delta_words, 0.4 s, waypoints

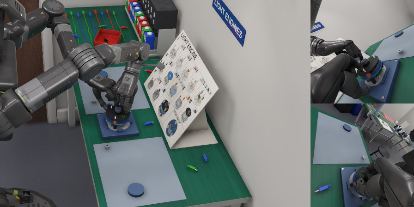R -15 1163 1490, 1 100 -3, -39 -2 -92, 7, tips 14 32 124, 16 62 125, 7 45 62, -10 42 56, -22 42 51. L -81 1185 1520, 45 84 -30, -70 54 46, 28, tips 15 -17 125, 15 -77 125, 6 -44 75, -10 -40 66, -21 -39 60. Base. Camera 1246, 5 60 79, 100 -8 0

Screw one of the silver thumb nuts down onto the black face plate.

R left 1 ccw 44 tipleft 1 open 5t500497500i500503500m500500500r500499500l500500500 L down 3 away 1 tipleft 1 close 2t500500500i501505500m500500500r500500500l500500500 B500500500
